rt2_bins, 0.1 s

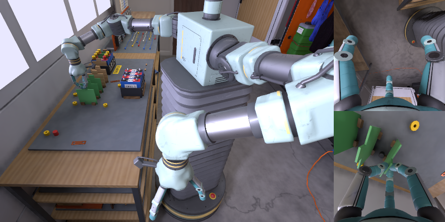R 591 -410 147, -1 0 -100, 35 94 0, 0, tips 0 -11 147, 6 4 146, -5 4 147. L 334 418 234, 0 0 -100, 0 -100 0, 142, tips 0 82 147, 71 -41 147, -71 -41 147. Base. Camera 438 640 729, -27 -72 -64, -94 34 1

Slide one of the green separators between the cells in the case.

0 129 128 129 128 128 128 216 128 128 128 128 128 128 128 128 128 128 128 128 128 128 128 0 128 128 128 128 128 128 128 128 128 128 128 128
